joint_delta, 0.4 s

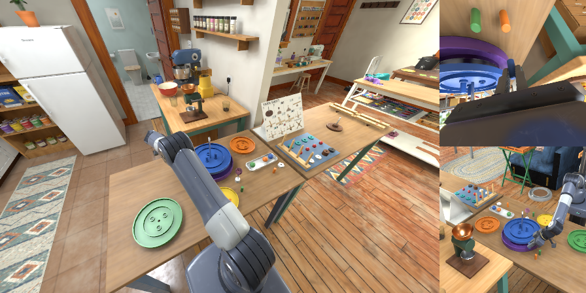R joints -11 70 40 -42 70 97, 734 -13 107, 21 -60 -77, 94 33 0, 14. Torso joints 516. Base. Head -30 42. Camera 15 113 749, 64 -37 -67, -49 -87 0

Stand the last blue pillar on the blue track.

R568472512527626620486 B500500500
